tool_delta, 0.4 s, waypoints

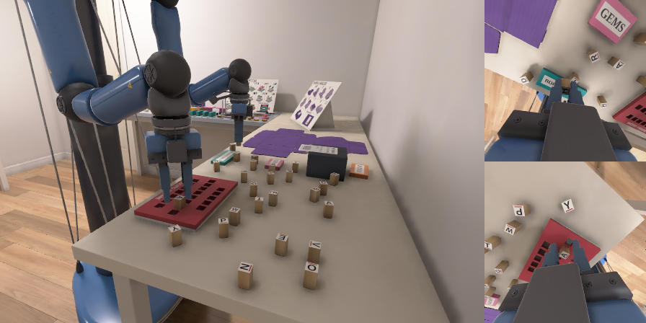R -126 222 450, 0 100 0, -92 0 -39, 30. L -9 209 866, 0 100 1, -1 1 -100, 17. Base. Camera 289, 1 32 95, 100 -2 0

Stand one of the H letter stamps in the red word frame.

R531507501500500411500 L485628499499500596483 B500500500
